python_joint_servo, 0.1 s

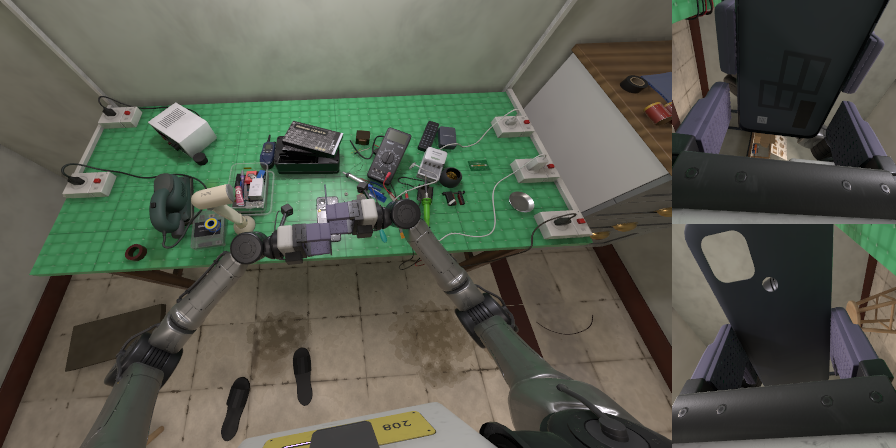R joints 17 23 -27 109 104 -56 27, 445 -33 169, 5 100 0, 0 0 -100, 75. L joints 25 31 -46 113 112 -42 24, 398 -12 170, -5 -100 0, 0 0 100, 88. Torso joints 262. Camera 218 -9 667, 40 -6 -92, -15 -99 0
right.servo_j([0.297, 0.400, -0.467, 1.903, 1.819, -0.983, 0.473])
right.gripper.move(0.075)
left.servo_j([0.430, 0.533, -0.807, 1.978, 1.956, -0.733, 0.418])
left.gripper.move(0.088)
torso.move(0.262)

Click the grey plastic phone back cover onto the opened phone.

right.servo_j([0.310, 0.410, -0.479, 1.901, 1.801, -0.984, 0.494])
right.gripper.move(0.065)
left.servo_j([0.429, 0.540, -0.799, 1.980, 1.965, -0.740, 0.415])
left.gripper.move(0.094)
